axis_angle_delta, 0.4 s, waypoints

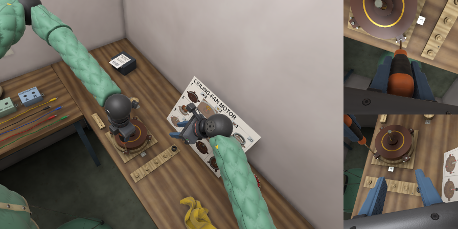R 690 49 1102, -22 62 -76, 94 35 1, 46. L 521 179 1026, 0 0 -100, 14 -99 0, 29. Base. Camera 370 -218 1801, 41 40 -82, 79 -60 10

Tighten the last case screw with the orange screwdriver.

right position: 0.0 0.0 0.0; rotation: -0.57 0.34 -0.75 0.9
left position: 0.0 0.0 -0.2; rotation: -0.01 0.00 -1.00 52.7; gripper: 1.9
base: 0.0 0.0 0.0
